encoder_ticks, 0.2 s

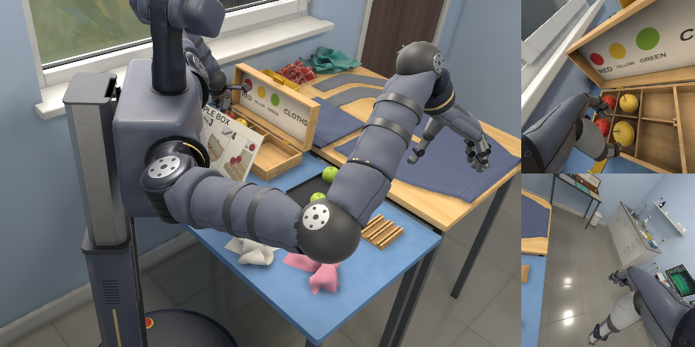R joints 111 44 -72 92 -101 97 -135, 567 -225 536, 0 0 -100, 100 0 0, 96, tips 15 -12 123, 21 106 124, 4 106 125, -13 107 122, -28 104 102. L joints 36 116 -94 118 24 -43 130, 196 635 111, 0 0 -100, -24 -97 0, 56, tips 15 -11 124, 24 -82 125, 6 -82 126, -10 -41 64, -22 -40 57. Torso joints 727. Base. Camera 121 -965 1061, 11 79 -60, 99 -9 7
3315,2554,1231,3093,900,3155,511,96,15,-12,123,21,106,124,4,106,125,-13,107,122,-28,104,102,2456,3372,973,3395,2323,1560,3526,56,15,-11,124,24,-82,125,6,-82,126,-10,-41,64,-22,-40,57,727,0,0,2048

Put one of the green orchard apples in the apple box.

3315,2554,1231,3094,900,3155,511,96,15,-12,123,21,106,124,4,106,125,-13,107,122,-28,104,102,2456,3372,973,3395,2323,1561,3526,56,15,-11,124,24,-82,125,6,-82,126,-10,-40,66,-22,-40,58,727,0,0,2048
